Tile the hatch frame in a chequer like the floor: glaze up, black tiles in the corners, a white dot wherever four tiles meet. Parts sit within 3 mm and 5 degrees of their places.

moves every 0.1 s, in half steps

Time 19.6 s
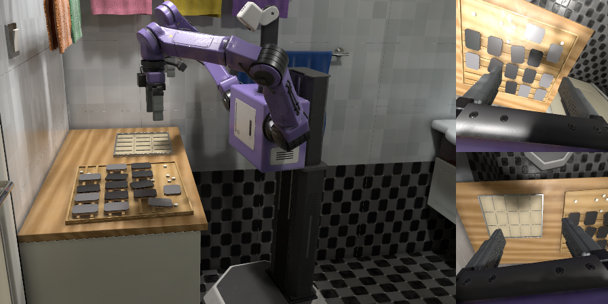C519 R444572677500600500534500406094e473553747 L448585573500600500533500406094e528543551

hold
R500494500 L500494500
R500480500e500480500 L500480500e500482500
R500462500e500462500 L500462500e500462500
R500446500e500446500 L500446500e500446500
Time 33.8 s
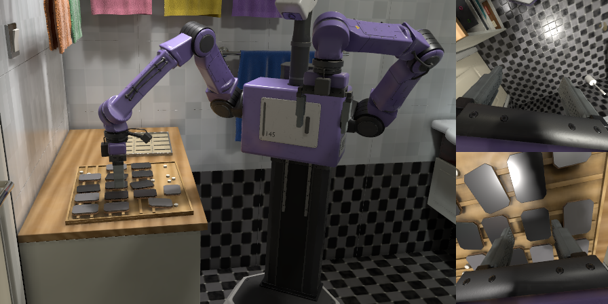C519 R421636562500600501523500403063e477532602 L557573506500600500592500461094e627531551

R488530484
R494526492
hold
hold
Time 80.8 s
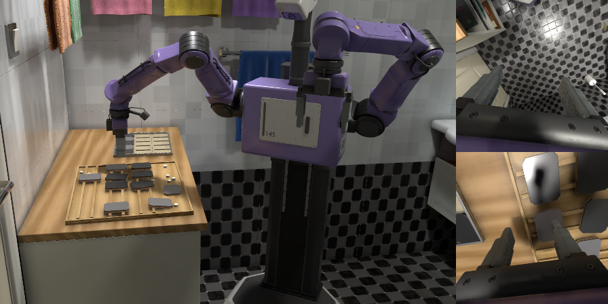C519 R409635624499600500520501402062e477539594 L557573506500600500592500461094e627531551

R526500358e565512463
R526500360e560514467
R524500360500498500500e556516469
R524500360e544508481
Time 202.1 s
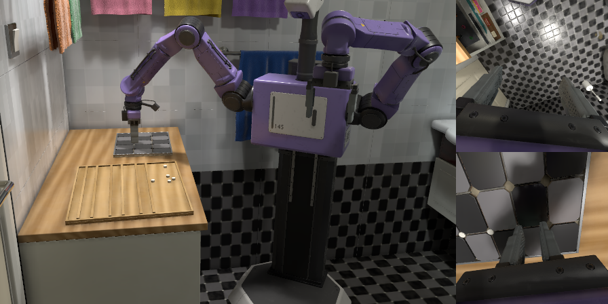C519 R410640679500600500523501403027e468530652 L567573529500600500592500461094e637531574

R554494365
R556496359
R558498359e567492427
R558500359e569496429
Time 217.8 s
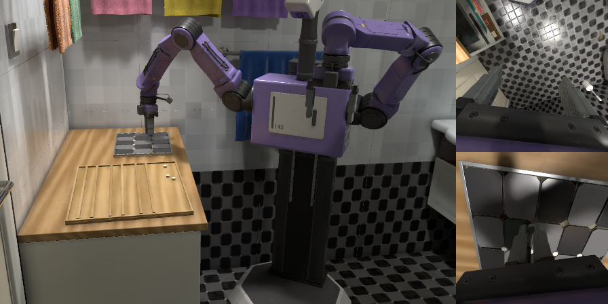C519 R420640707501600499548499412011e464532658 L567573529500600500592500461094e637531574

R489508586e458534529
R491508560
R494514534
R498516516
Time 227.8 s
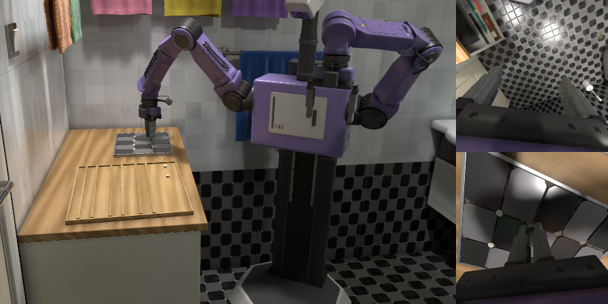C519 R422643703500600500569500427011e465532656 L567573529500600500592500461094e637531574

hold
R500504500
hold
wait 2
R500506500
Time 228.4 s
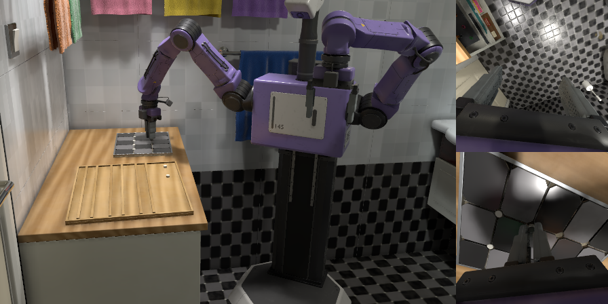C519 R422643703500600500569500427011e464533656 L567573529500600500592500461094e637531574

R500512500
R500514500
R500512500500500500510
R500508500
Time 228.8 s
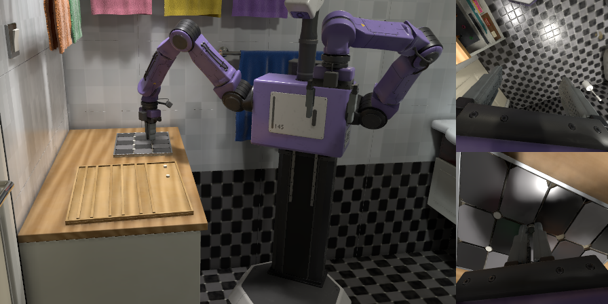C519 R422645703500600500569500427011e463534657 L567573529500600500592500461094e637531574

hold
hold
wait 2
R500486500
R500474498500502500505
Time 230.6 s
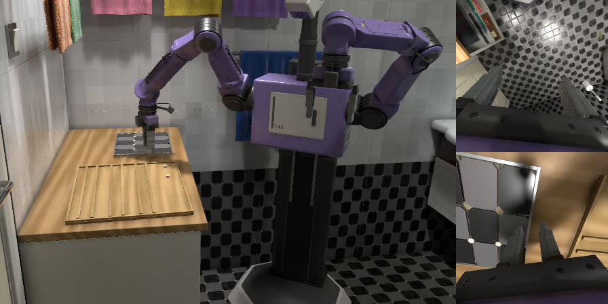C519 R428639658500600501550501413026e486531628 L567573529500600500592500461094e637531574

R546500365498520500500
R550500367498522500500e587512451
R554500367498522498500e586508465
R558500367498520498500e576494489
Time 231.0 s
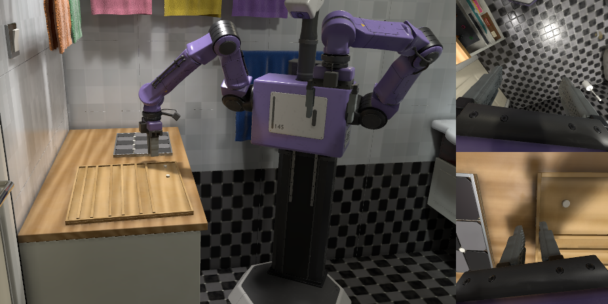C519 R436639637500600501539501408026e499532620 L567573529500600500592500461094e637531574

R564502367498520498500e562482511
R566500371498520500500e550476523
R564500383498518500500e538476525
R557500397498516500500e526480524
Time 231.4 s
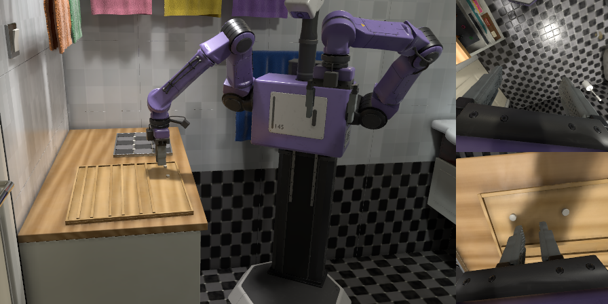C519 R446640617500600501529501404026e509530621 L567573529500600500592500461094e637531574

R545502421498512500500e514486520
R531504444498508500500e504490514
R518510468e492494510
R508514484e482496506
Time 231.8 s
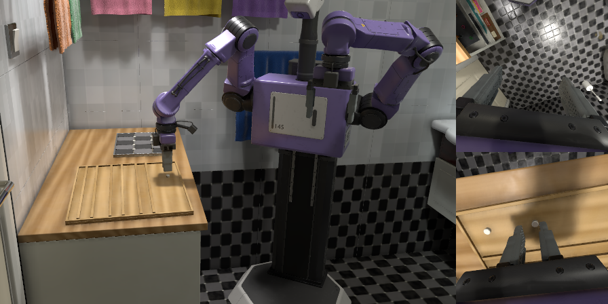C519 R452641607500600501524501403026e511528624 L567573529500600500592500461094e637531574

R502514494e482498504
hold
hold
hold
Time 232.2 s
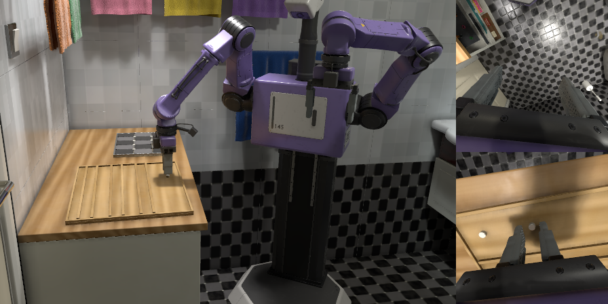C519 R452642606500600500524500403026e508528624 L567573529500600500592500461094e637531574

hold
R500510500500502500500
R502518500
R502522500
R500518500
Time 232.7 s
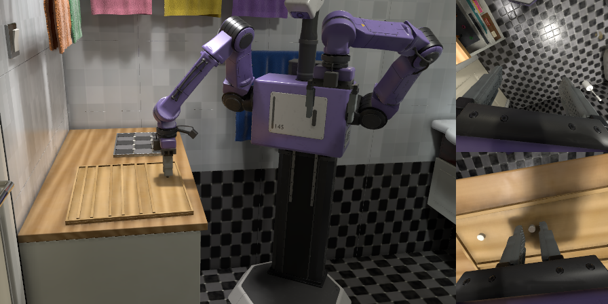C519 R452645606500600500523500403026e507529623 L567573529500600500592500461094e637531574

R500512500
hold
hold
R500500500500500500492
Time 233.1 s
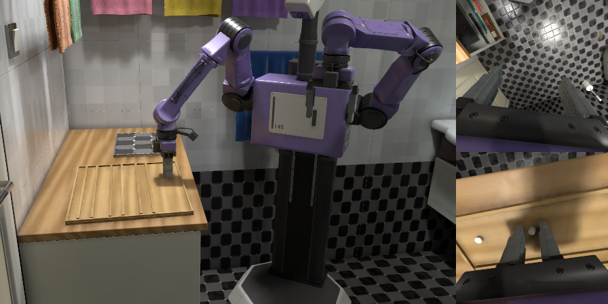C519 R452646606500600500523500403026e506529623 L567573529500600500592500461094e637531574

hold
R500500502500500500492
hold
R500500500500500500495
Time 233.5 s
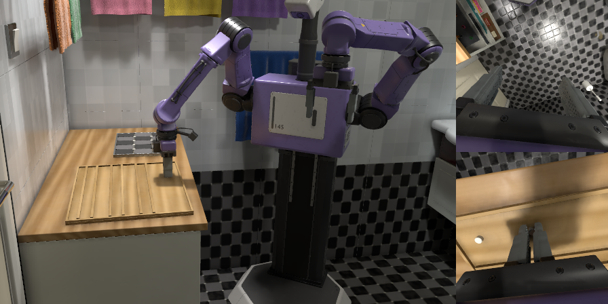C519 R452646606500600500523500403012e506529623 L567573529500600500592500461094e637531574

R500500500
hold
hold
R500486500
R500474502
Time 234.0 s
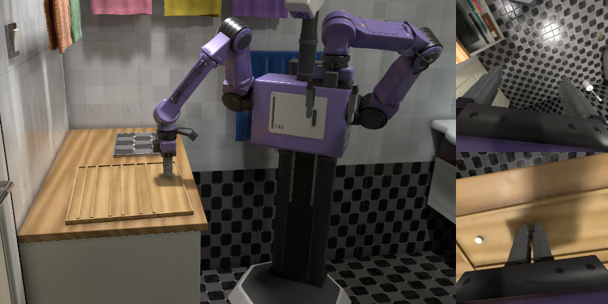C519 R452646606500600500523500403011e506529623 L567573529500600500592500461094e637531574

R494468512
R486470528
R469476556
R453482585
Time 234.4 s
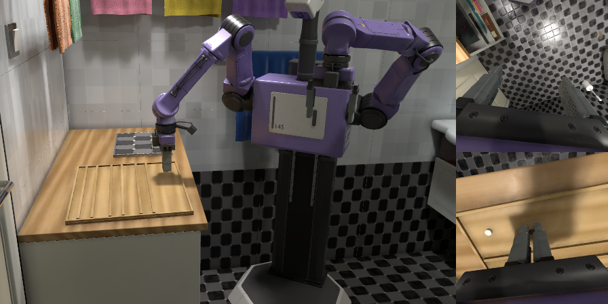C519 R451641609500600500523500403011e507527626 L567573529500600500592500461094e637531574

R444488609
R442494621
R444496625e447488539
R448498629e447492539
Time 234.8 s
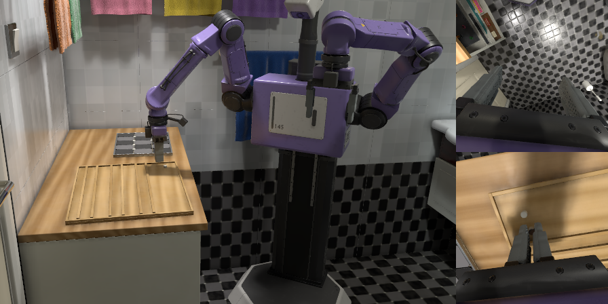C519 R441639627501600499523499403011e499524633 L567573529500600500592500461094e637531574

R452500631
R454500631
R458500633
R460500633
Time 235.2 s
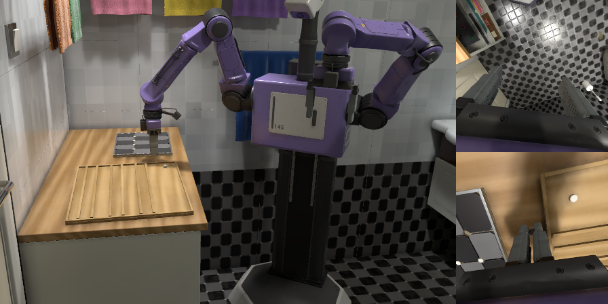C519 R434639647501600499523499403011e490522641 L567573529500600500592500461094e637531574

R464502635e449506537
R468502634e448512523
R472502636e446516519
R476502634e446520523
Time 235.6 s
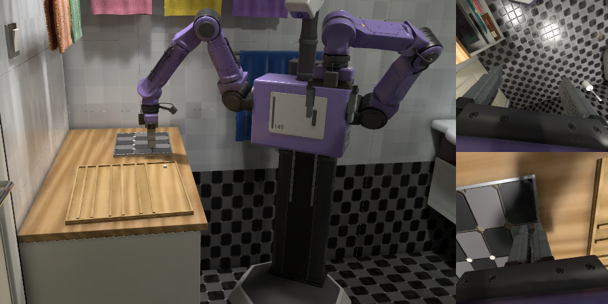C519 R428640668501600499523499403011e482524647 L567573529500600500592500461094e637531574

R480504624e448520525
R486506610e452520529
R489508584e462516523
R493510558e470514514
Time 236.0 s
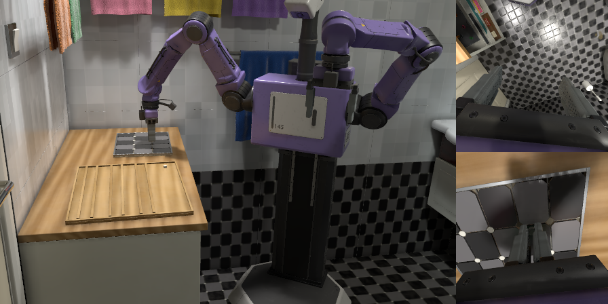C519 R426640686501600499523499403011e474526651 L567573529500600500592500461094e637531574

R496514532e476516502
R498516514e480514494
R498514506
hold
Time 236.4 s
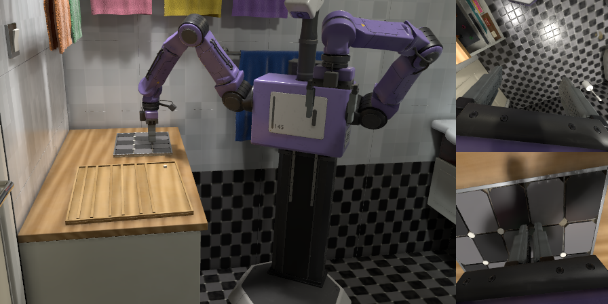C519 R425643690501600500523500403011e470529651 L567573529500600500592500461094e637531574

R500504500
hold
hold
hold
R500506500
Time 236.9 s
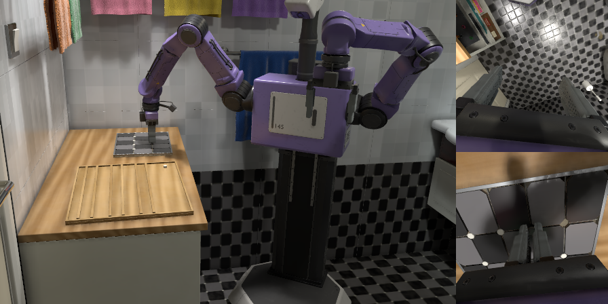C519 R425643690500600500523500403011e470529651 L567573529500600500592500461094e637531574

R498512500
R498514500
R498512500500502502511
hold
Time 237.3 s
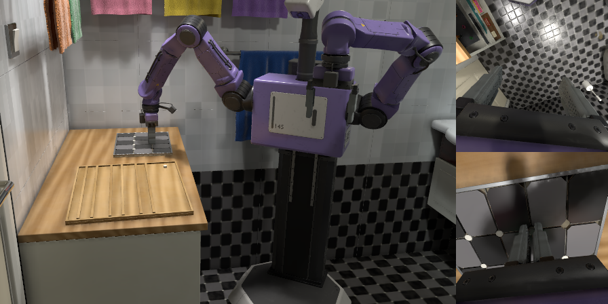C519 R425645690500600500523500403012e469530652 L567573529500600500592500461094e637531574

hold
R502502500500500500500
hold
R500500500
hold
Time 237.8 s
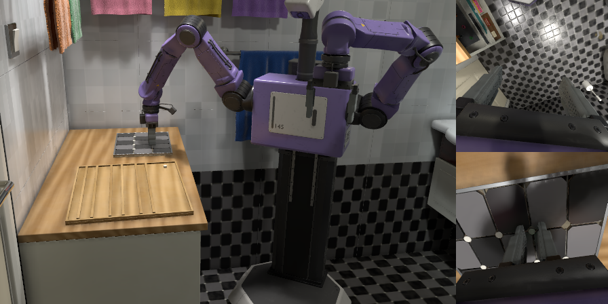C519 R425646690500600500522500402022e469530652 L567573529500600500592500461094e637531574

hold
hold
R500486500
R500474498500500500505
R504468488
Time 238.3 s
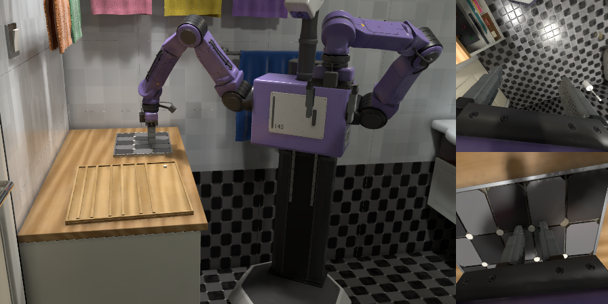C519 R425643690500600500522500403027e470529652 L567573529500600500592500461094e637531574

R508472472
R513478442
R521484412
R526490390e559492433
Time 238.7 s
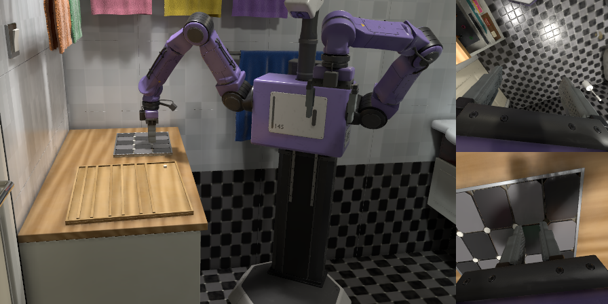C519 R427640681500600500522500402027e475527647 L567573529500600500592500461094e637531574

R534494377e565494431
R538498375e569496433
R542498373e571498439
R544500373498498498500e575500445
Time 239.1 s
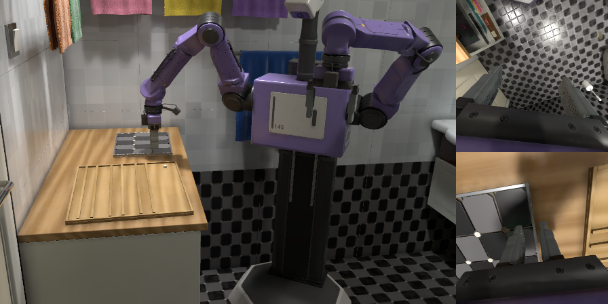C519 R433639661500600501522501402027e486526635 L567573529500600500592500461094e637531574

R548500373e577502449
R552502373
R554502375
R552504385
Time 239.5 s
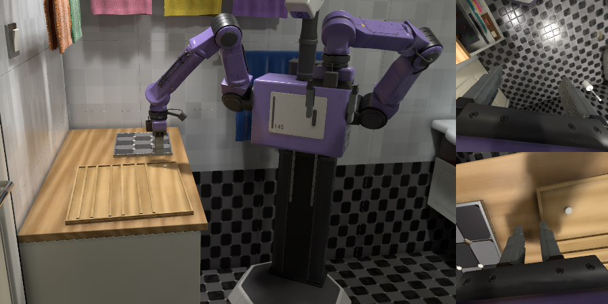C519 R441640641500600501523501403027e499527627 L567573529500600500592500461094e637531574

R547504401
R537504425
R525506448
R514512470
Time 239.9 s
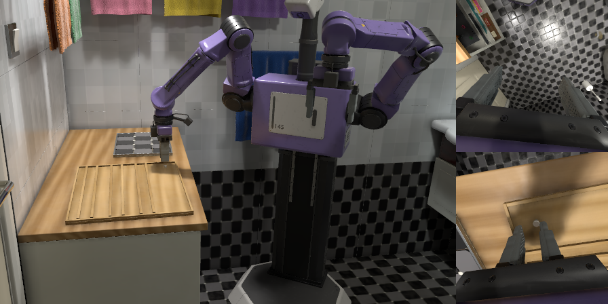C519 R447640629500600500523500403027e507528624 L567573529500600500592500461094e637531574

R506516486
R502514494
hold
hold
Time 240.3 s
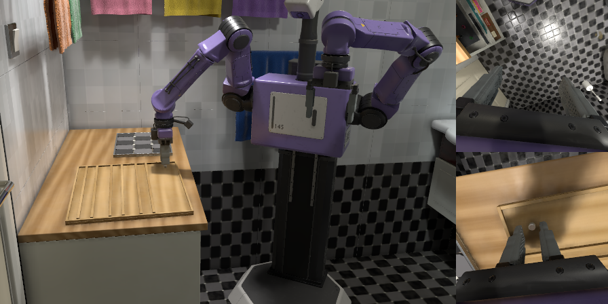C519 R447642628501600500523500403027e506528623 L567573529500600500592500461094e637531574

hold
hold
R500510502
R500520502500500502500e492510488
R500524502e488510488
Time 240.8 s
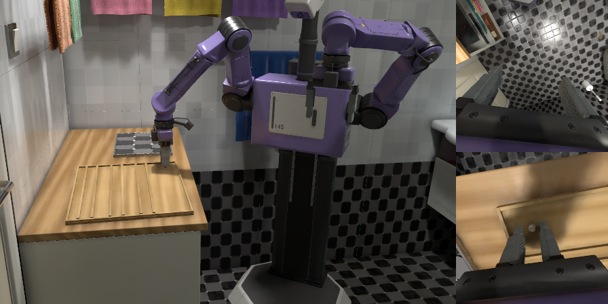C519 R447644628500600500523500403027e505529623 L567573529500600500592500461094e637531574

R500520500
hold
R500506500
hold
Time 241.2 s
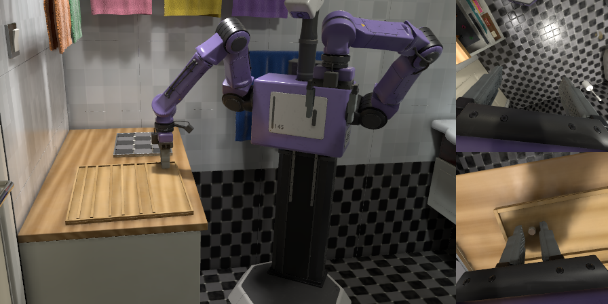C519 R447646628500600500523500403027e504530622 L567573529500600500592500461094e637531574

R500500500500498500492
hold
R500500500500500500492
hold
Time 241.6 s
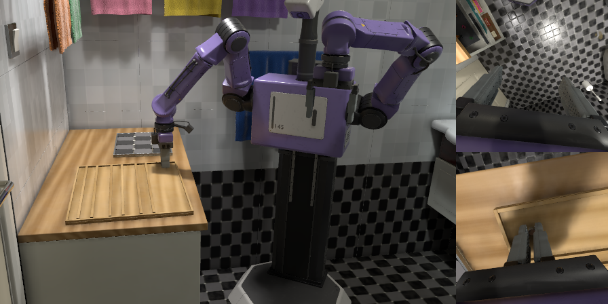C519 R447646628500600500523500403012e504530622 L567573529500600500592500461094e637531574

R500500500500500500495
hold
hold
hold
R500486500500500500496
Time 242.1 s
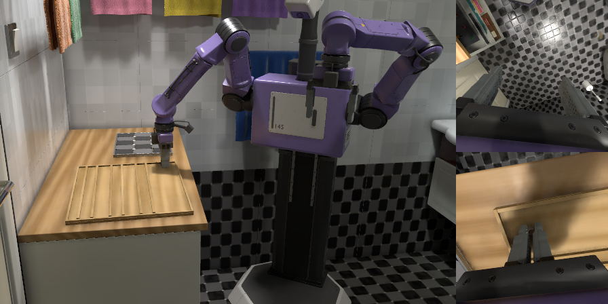C519 R447646628500600500524500403011e504530622 L567573529500600500592500461094e637531574

R500474502
R494466512
R486470526
R471476552
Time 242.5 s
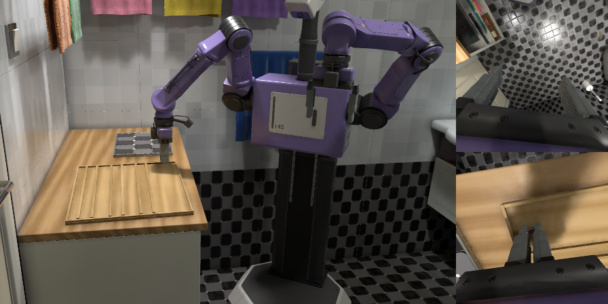C519 R446641630500600500524500403011e506528623 L567573529500600500592500461094e637531574

R455482579
R445488601
R446494611e428496531
R448496617502500500500
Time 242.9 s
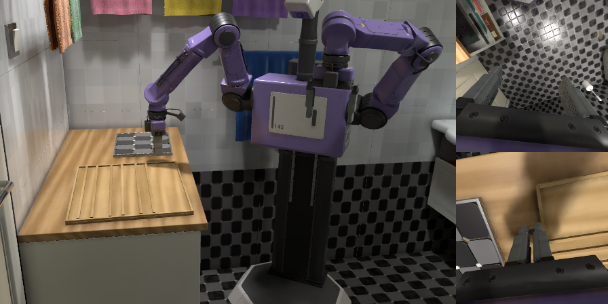C519 R438639645500600499524499403011e497526629 L567573529500600500592500461094e637531574

R452500619
R456502621
R460504621
R468506610
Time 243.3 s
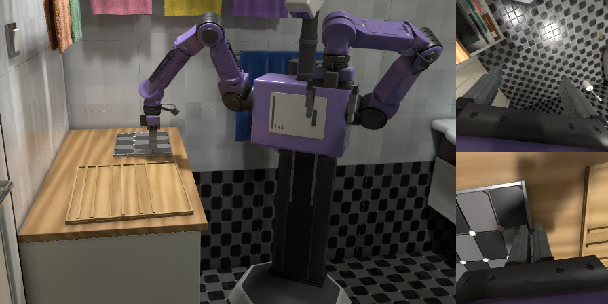C519 R431640664500600499524499403011e485526636 L567573529500600500592500461094e637531574

R475508596
R483510572
R489510550e468508520
R494514528e476510510
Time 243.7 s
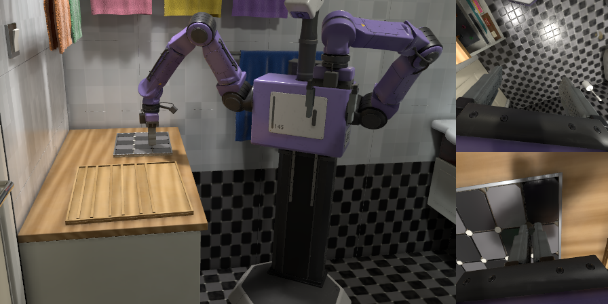C519 R428641676500600500524500403011e478527643 L567573529500600500592500461094e637531574

R496518514
R500516506
hold
hold
